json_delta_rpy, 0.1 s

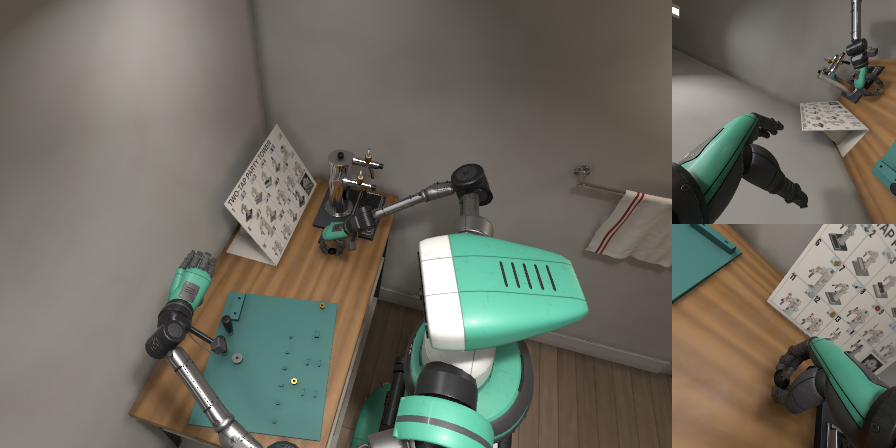R 450 -411 808, 0 0 -100, 100 1 0, 23, tips 15 27 124, 24 65 125, 6 64 125, -10 40 61, -21 39 56. L 642 29 1161, 42 -50 -76, 14 86 -49, 96, tips 15 12 123, 21 -106 124, 4 -106 125, -13 -107 122, -28 -104 102. Base. Camera 169 502 2084, 18 -62 -76, -95 -30 2

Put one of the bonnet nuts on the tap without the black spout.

{"right": {"position": {"x": 0.2, "y": 0.2, "z": 2.9}, "grip": 0.08, "little": {"little_x": -0.4, "little_y": 0.0, "little_z": -0.9}}}
